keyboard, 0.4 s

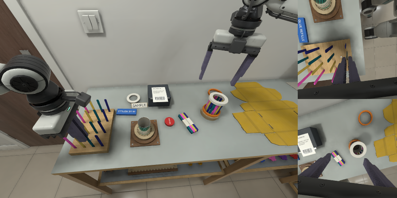R 273 274 381, 0 100 0, 93 0 -36, 108. L -234 386 191, 0 100 0, 8 0 -100, 8. Base. Camera 1321, 0 72 70, 100 0 0

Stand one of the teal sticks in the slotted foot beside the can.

L> r4 x8
